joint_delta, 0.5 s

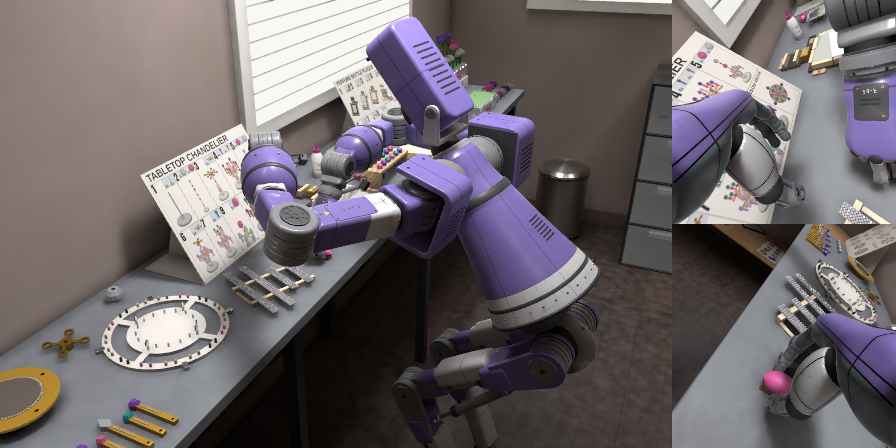R joints 127 14 -95 109 88 -48 1, 385 150 21, 0 0 -100, -8 100 0, 21, tips 15 27 124, 24 64 125, 6 64 125, -10 40 63. L joints 142 77 -87 121 102 -67 0, 471 227 153, 0 0 -100, -71 71 0, 54, tips 14 -12 125, 23 -81 126, 7 -81 125, -10 -40 66. Torso joints 256. Base. Camera -527 1295 827, 54 -71 -45, -80 -59 -3

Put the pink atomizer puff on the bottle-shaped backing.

R507502508502510493500485t501508498i499496499m499496498r500500495 L500500500500500500500501t500500500i500500500m500500500r500500500
